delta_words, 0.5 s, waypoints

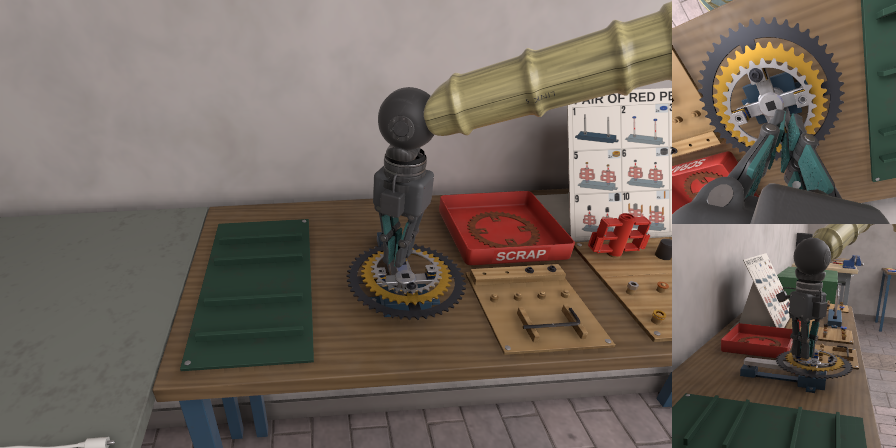R 97 466 634, -1 100 0, -86 -1 51, 8. Camera 558, -1 55 84, 100 2 0

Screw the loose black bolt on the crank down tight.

R left 5 away 5 cw 27 close 8
